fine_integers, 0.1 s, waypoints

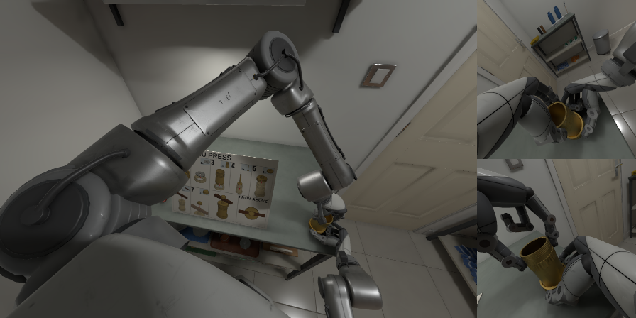R 504 -108 16, 36 77 -53, 91 -43 -1, 37, tips 13 14 134, 17 87 135, 7 48 68, -11 46 60. L 507 -102 87, 0 0 -100, -59 81 0, 47, tips 13 -18 134, 26 -82 135, 6 -82 135, -12 -47 60. Base. Head 32 47. Camera 122 41 683, 58 36 -73, 53 -85 0
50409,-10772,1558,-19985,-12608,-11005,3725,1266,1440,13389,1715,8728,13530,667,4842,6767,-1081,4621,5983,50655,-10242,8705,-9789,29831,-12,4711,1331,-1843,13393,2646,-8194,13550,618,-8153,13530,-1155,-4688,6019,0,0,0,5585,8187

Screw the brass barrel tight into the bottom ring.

50417,-10763,1371,-20038,-12744,-11002,2204,1365,4037,12890,1993,5913,12919,668,4819,6792,-1078,4615,6025,50655,-10242,8705,-10284,29671,5,4896,1335,-1765,13386,2643,-8284,13549,618,-8241,13529,-1108,-4616,6056,8,26,-5,5546,8186
